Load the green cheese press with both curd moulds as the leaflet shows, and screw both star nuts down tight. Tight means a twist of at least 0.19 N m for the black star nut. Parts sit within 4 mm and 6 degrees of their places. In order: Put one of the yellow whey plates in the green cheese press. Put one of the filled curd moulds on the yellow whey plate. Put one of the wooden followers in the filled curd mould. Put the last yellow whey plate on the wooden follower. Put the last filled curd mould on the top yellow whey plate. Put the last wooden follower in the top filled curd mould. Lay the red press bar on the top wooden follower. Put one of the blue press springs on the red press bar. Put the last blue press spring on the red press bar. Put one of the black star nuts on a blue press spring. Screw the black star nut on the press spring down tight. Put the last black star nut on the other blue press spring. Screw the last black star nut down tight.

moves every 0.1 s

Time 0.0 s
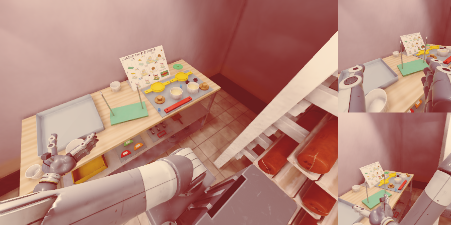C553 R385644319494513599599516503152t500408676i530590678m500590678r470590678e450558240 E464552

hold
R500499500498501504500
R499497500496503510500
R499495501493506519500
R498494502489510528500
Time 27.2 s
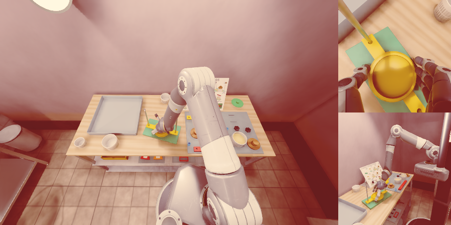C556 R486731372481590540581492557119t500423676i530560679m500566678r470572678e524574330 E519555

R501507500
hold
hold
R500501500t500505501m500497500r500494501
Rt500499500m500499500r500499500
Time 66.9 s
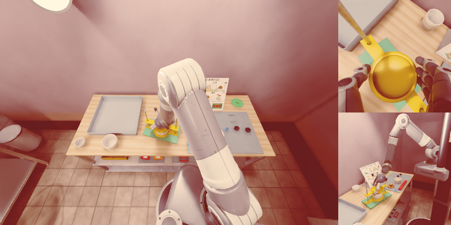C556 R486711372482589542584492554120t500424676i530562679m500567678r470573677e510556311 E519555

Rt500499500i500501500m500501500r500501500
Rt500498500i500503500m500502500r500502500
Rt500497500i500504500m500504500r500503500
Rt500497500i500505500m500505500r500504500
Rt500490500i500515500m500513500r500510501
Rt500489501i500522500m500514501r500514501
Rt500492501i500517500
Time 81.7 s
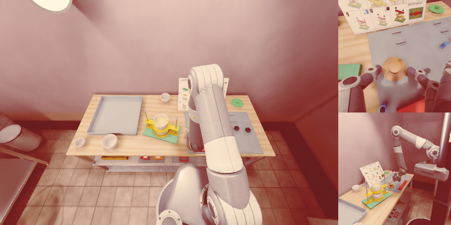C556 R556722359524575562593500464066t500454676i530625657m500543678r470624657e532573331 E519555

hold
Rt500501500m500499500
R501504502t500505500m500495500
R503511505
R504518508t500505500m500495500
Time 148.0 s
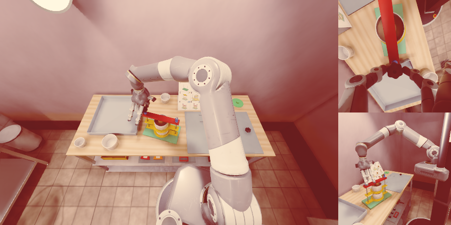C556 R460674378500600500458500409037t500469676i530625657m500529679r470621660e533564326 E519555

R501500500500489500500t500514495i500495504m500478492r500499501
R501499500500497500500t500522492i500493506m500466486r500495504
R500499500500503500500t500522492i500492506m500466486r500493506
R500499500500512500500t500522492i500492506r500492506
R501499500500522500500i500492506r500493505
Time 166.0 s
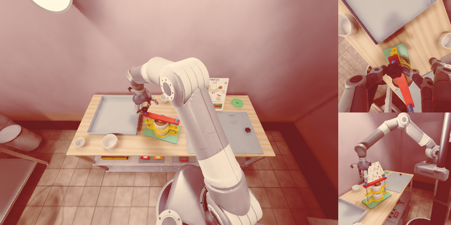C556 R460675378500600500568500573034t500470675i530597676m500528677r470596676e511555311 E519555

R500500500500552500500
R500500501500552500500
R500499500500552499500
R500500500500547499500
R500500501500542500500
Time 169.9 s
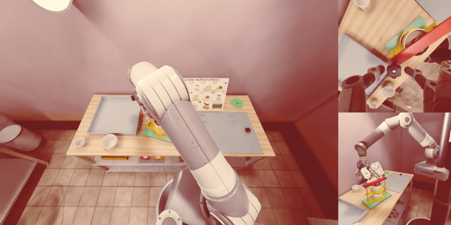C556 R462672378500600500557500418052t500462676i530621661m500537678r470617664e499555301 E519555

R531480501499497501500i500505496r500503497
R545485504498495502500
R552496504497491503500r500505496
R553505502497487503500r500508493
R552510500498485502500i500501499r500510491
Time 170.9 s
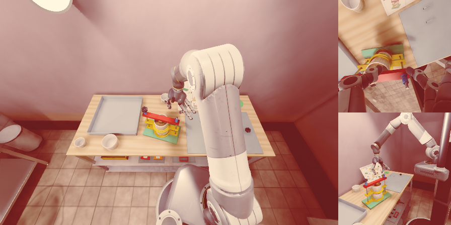C556 R516677379496600492590500456061t500456675i530625657m500541678r470625657e527546308 E519555

R551516497499483500500
R551516497499484500500
R552516498500484500500
R551516497500484500500
R550516497500485500500
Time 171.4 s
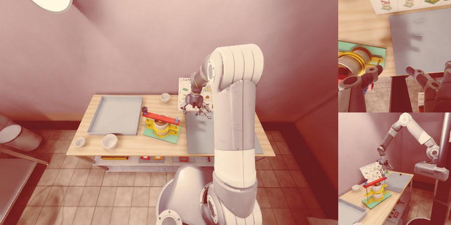C556 R544686378498600490599500487061t500456675i530625657m500541678r470625657e540548314 E519555

R551516496500485500500
R551516496501485500500
R551515497501486500500
R551515497501486499500e531508506
R551516497501486499500e532509505
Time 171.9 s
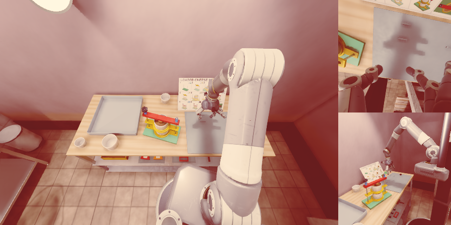C556 R572695376501600491599500515061t500456675i530625657m500541678r470625657e556552318 E519555

R551516496501486500500e531510505
R551516496501486500500
R551516497502486500500
R551516497501486500500
R551515497501487500500
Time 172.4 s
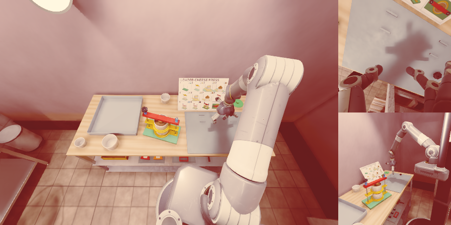C556 R598704374503600493592500539061t500456675i530625657m500541678r470625657e574559320 E519555

R551516496502487500500
R551516496502487501500
R551516496502487501500
R551516497502487500500
R551516497502487500500
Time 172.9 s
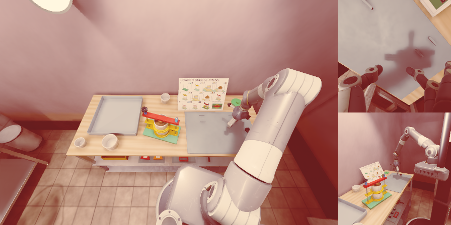C556 R629713373503600496577500564061t500456675i530625657m500541678r470625657e593569319 E519555

R550516497502487501500
R551516496501487501500
R552517496502487501500
R549517497502488501500
R546516497502488501500
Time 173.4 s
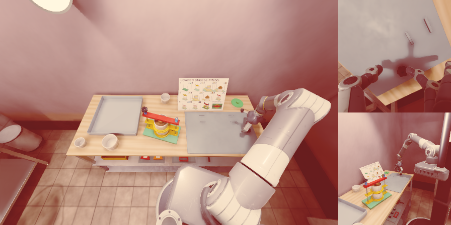C556 R656723371500600499559501581061t500456675i530625657m500541678r470625657e612585314 E519555

R539515498502488500500
R527512498501491500500
R514507499501494500500
R505503500
hold
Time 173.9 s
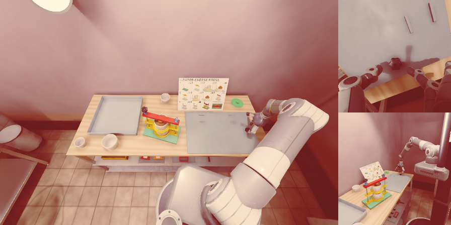C556 R666727371499600500548500587061t500456675i530625657m500541678r470625657e619595311 E519555

hold
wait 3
R499500500
hold
hold
hold
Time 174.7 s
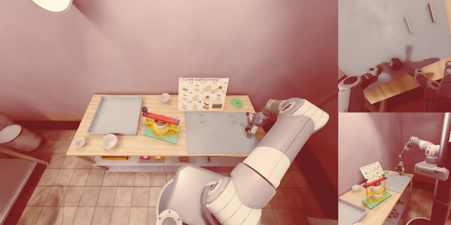C556 R666727371500600500549500587061t500456675i530625657m500541678r470625657e619595311 E519555

R501507500t500505500m500495500
R501514501
R501519501499500499500m500495500
R502518501t500508500m500492500
R500515500t500511500m500488500
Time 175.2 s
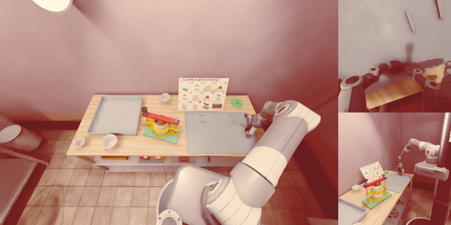C556 R667735371500600499549501587050t500461676i530625657m500535678r470625657e619602312 E519555

R501510500t500511500m500488500
R500506500t500510500m500495500
R500502500t500503499i500499501m500494498
Rt500511496i500495504m500480493r500495504
Rt500518493i500493506m500467486r500493506
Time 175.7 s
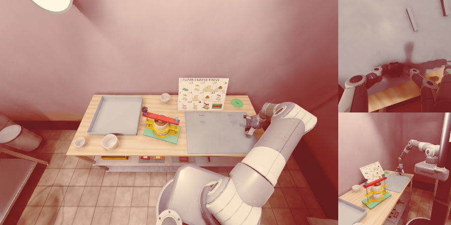C556 R667737371501600499549500587036t500469676i530624658m500528678r470624658e620604313 E519555

Rt500521492i500493506m500465485r500493506
Rt500522492i500492506m500465485r500492506
Ri500492506r500492506
Ri500492506r500492506
R499499500i500492505r500492505
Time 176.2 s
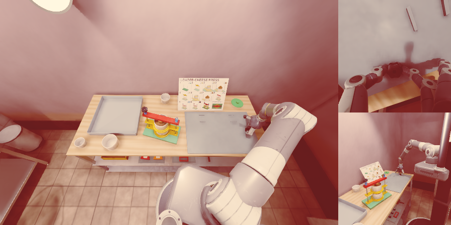C556 R667737371501600499549500587034t500470675i530612667m500527678r470612667e620604313 E519555

R494493500500497500500i500492505r500492505
R488485500500494500500i500493504r500493504
R477475500500491500500i500493504r500492504
R468469500500488500500e492460494
R462466500500486500500i500495502r500494503e489458493
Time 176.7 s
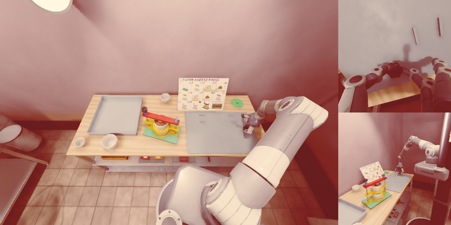C556 R657728371501600500537500593034t500470675i530601674m500527678r470600674e617590311 E519555

R461466500500485501500i500496502r500494503e485460495
R460466501499484501500e482462496
R460466502499484501500i500496502r500497501
R460466502499484501500
R460465501499484501500
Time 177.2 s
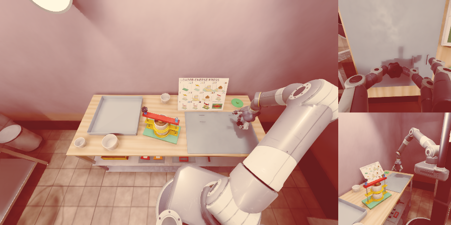C556 R636709371501600501507499600034t500470675i530596676m500527678r470594676e607569308 E519555

R460466501499483500500
R459467501499483500500
R458469501499483501500
R457471500499482501500
R455473499499482501500
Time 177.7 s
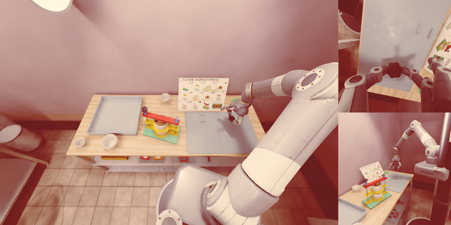C556 R613691371501600501474500597034t500470675i530595677m500527678r470594676e596553303 E519555

R454474499500483501500
R453477498500483501500
R452479497499483500500
R452482497499484500500
R451483497499484501500
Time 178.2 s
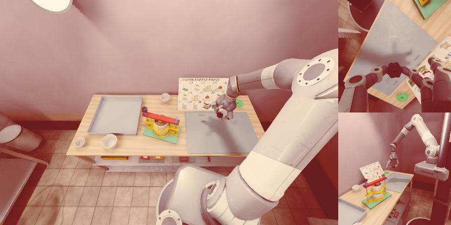C556 R587679370501600501444500583034t500470675i530595677m500527678r470594676e584542298 E519555

R450484496499484501500
R450486495500485500500
R450487495500485500500e485492495
R450487495500485501500
R450489495499486501500
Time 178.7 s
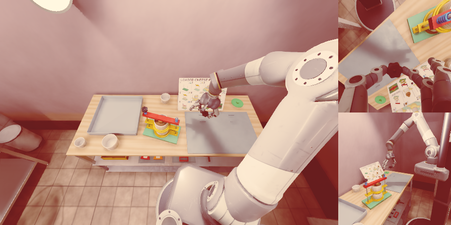C556 R559671367500600501422500563034t500470675i530595677m500527678r470594676e575537294 E519555

R450489495499486500500
R449490494500486500500
R448491494500486501500
R449492494500485501500
R451493495500485501500
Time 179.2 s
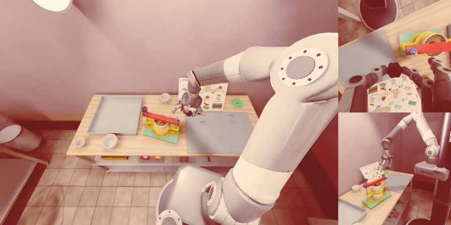C556 R534666364500600500409500542034t500470675i530595677m500527678r470594676e565535295 E519555

R456496495500487500500
R464499496499489500500
R478505498500493501500
R492509499500497501500
R499507499
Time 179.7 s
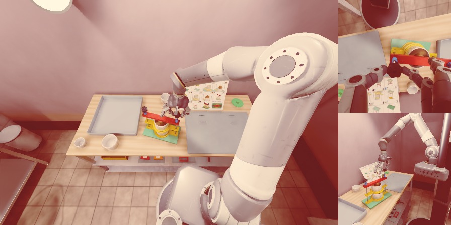C556 R515667362500600500403500523034t500470675i530595677m500527678r470594676e561537299 E519555

hold
hold
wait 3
R501500500
hold
hold
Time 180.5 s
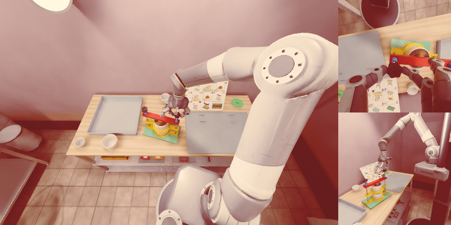C556 R515668362500600500403500523034t500470675i530595677m500527678r470594676e561537300 E519555

hold
R500501500
R500502499
R500504499
R500505500
R500505500
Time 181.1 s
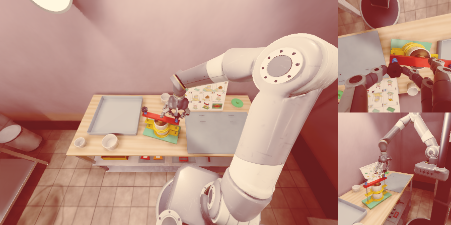C556 R515669362500600500403500523034t500470675i530595677m500527678r470594676e561537301 E519555

R500505500501500499500
R500505500
R500505499
R500506500
R500506500
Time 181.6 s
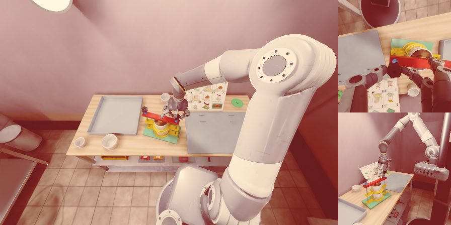C556 R515673362501600501403501523034t500470675i530595677m500527678r470594676e560539302 E519555

R500504500
hold
hold
R500500500500502500500
R500500500500506500500
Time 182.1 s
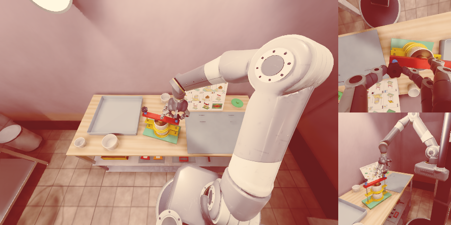C556 R515673362501600501403500524034t500470675i530595677m500527678r470594676e560539303 E519555

R500500500500514500500
R500500500500525500500
R500501500500538500500
R500501500500548500500
R500500500500552501500
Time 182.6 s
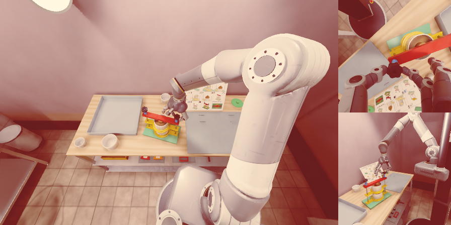C556 R515674362501600500425500566034t500470675i530595677m500527678r470594676e555537301 E519555

R500500500500553501500e489497497
R500501499500552500500
R499501500500552500500
R499500500500553500500
R499500500500553500500
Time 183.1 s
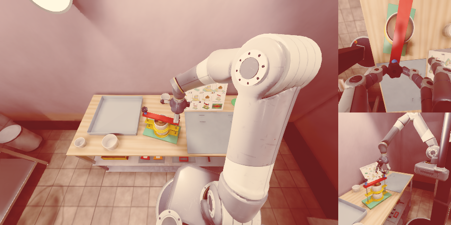C556 R515674362500600500526500596034t500470675i530595677m500527678r470594676e547536299 E519555

R499501500500552500500
R499500500501552500500
R499500500501553500500
R499501500500553500500
R499501500500553500500e490500498
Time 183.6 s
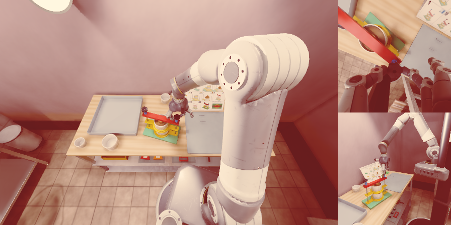C556 R515674362500600500596500529034t500470675i530595677m500527678r470594676e540535297 E519555

R499500500500553500500
R499500500500552500500
R499501500500552500500
R499501500501553500500
R499500500501551500500
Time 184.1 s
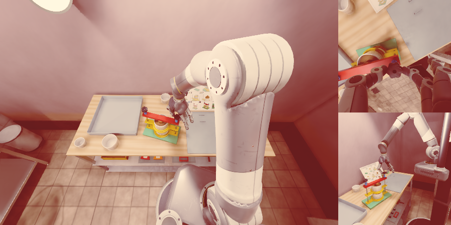C556 R515674362500600500575500434034t500470675i530595677m500527678r470594676e533535295 E519555

R499500501500542500500
R500501501500531500500
R500500501500518500500
R500500500500508500500
R500501501500503500500
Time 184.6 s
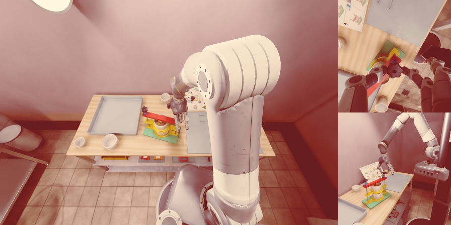C556 R515674362500600500533500406034t500470675i530595677m500527678r470594676e529535293 E519555

hold
hold
R500500500
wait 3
R500500500500501500500t500513496m500478493
Rt500502499m500496499
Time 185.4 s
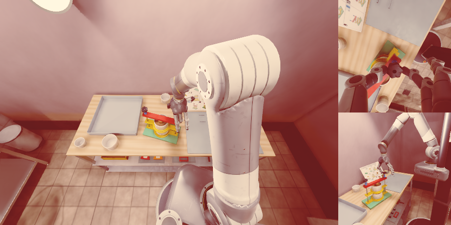C556 R515674362500600500532500405034t500470675i530595677m500527678r470594676e529535293 E519555

R500501500500498500500t500499500m500501500
R500501500500493500500t500498500m500502500
R500501500500484500500t500497500m500503500
R500500500500475500500t500496500m500503500
R500500500500463500500
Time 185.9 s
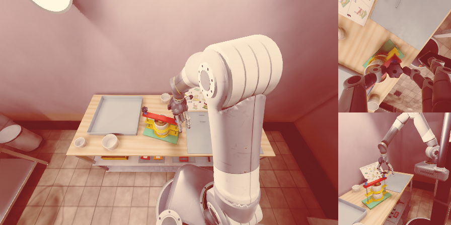C556 R515674362501600500553500415042t500466675i530595677m500532678r470594676e530535294 E519555

R500500500500452500500t500499500i500502499m500502500r500502499
R500500500500448500500t500499501i500516491m500502500r500515492
R500499500500448500500i500517491r500517491
R500499500500448501500t500499501i500516490r500517490
R500500500499448501500t500499500i500515489m500501500r500515489
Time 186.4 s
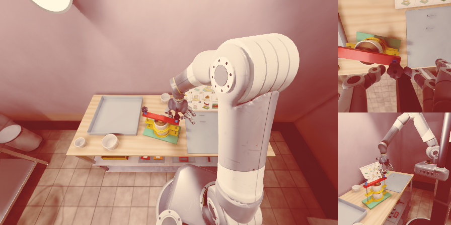C556 R515674362500600501600500495047t500464676i530611668m500534678r470610668e537535296 E519555

R501500500500448500500i500512491r500513490
R500500500500448500500i500510492r500510492
R500500499500448500500
R500500500500448500500e516502506
R501500500499448500500i500502499
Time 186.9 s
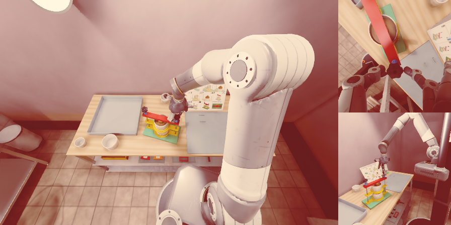C556 R515674362500600501558499582048t500463676i530624658m500535678r470624658e545535298 E519555

R501500500499448500500r500501499
R500500500500448500500
R500500500500449500500
R500500499500448500500
R500500500500448500500
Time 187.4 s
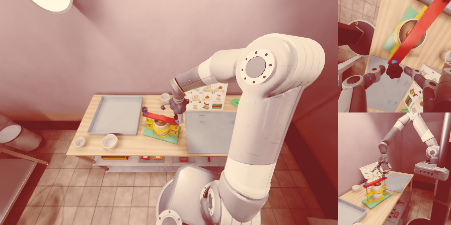C556 R515674362500600501462499592048t500463676i530624658m500535678r470625657e552537301 E519555

R500500500500448500500
R500500500500448500500
R501500500499449499500
R501500500500449499500e517507506
R500500501500448500500
